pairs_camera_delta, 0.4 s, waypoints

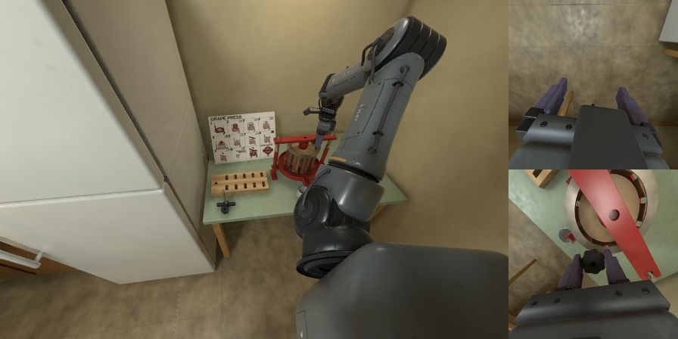R 310 -135 824, 0 69 72, 35 -67 65, 41. L -202 688 391, 0 69 72, 8 -72 69, 94. Base. Head -85 46. Camera 1531, 0 -69 -72

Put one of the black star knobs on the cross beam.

R: position x=+98 y=-96 z=+18 rotation rx=+0.2 ry=-18.7 rz=-19.5 grip=-6 | L: position x=+0 y=+0 z=+0 | base forward=+0 left=+0 turn_left=+0.0 | head pan=+0.2 tilt=+0.0
